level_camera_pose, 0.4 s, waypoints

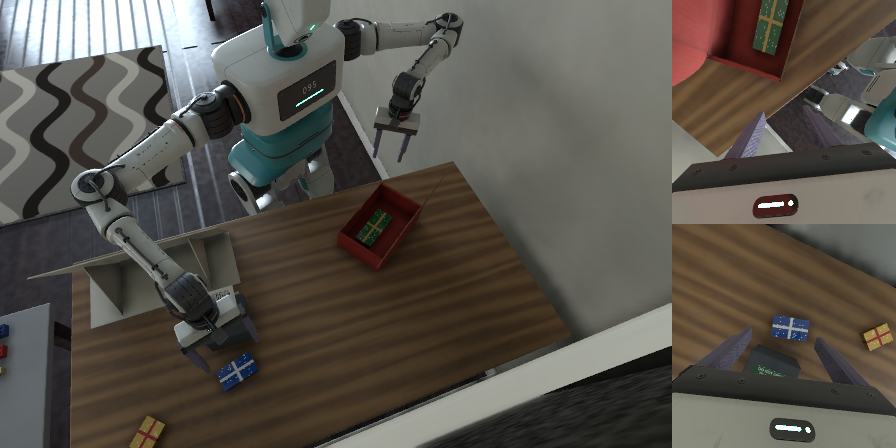R -224 923 201, 16 97 -21, -82 1 -57, 118. L 198 890 816, -5 100 -5, -98 -4 18, 70. Base. Camera 1042, 3 85 52, 100 -3 0
R444731300516597479418501443118 L550722454495600495402496518070 B500500500

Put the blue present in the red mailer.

R441733297515597479418500443125 L550722454496600494402497518070
